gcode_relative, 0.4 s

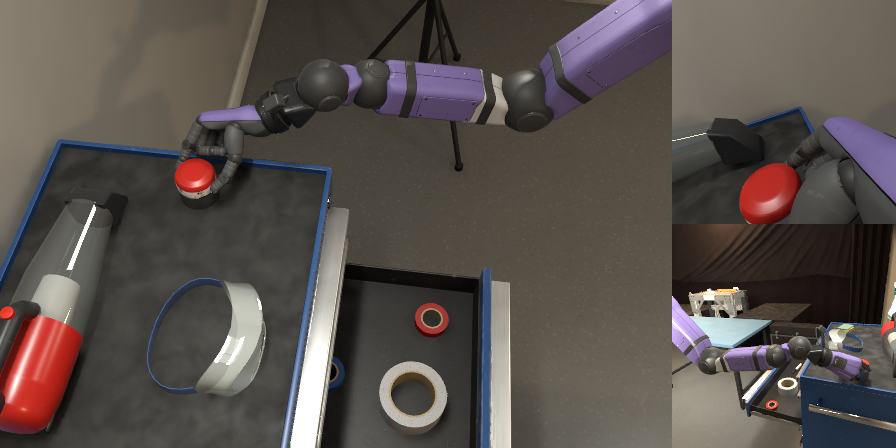R 719 202 1006, 37 74 -56, 90 -43 2, 31, tips 17 10 123, 15 80 123, 7 32 70, -8 28 65, -17 31 56. Camera 434 792 1848, 6 -53 -85, -99 -12 0

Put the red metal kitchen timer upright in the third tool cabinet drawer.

G91 G1 X1.9 Y-0.1 Z-0.2 A-0.3 B0.1 C15.7 S15.8
M100 (thumb) -1.7 -0.2 0.1
M100 (middle) 0.1 0.3 -1.2
M100 (ring) 0.1 0.3 -1.0
